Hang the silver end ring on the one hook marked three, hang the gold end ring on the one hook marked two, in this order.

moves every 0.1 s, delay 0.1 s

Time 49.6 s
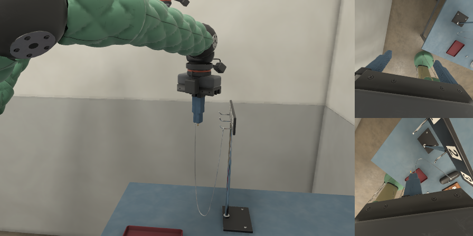C517 R517562449500600500578500438000e449495341 L487516536500600500506500400110e366481572

R520489492
R514493494
R508495496
hold
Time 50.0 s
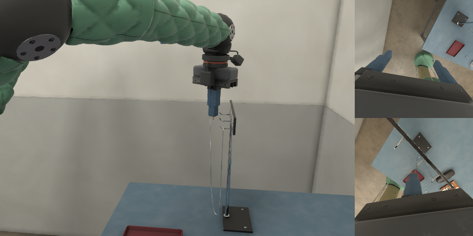C517 R525559446499600500577501436000e450496342 L487516536500600500506500400110e366481572

R499498499
hold
hold
hold
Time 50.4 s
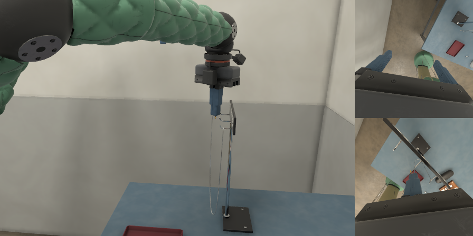C517 R525558446500600500577500436000e450496342 L487516536500600500506500400110e366481572

hold
hold
hold
hold
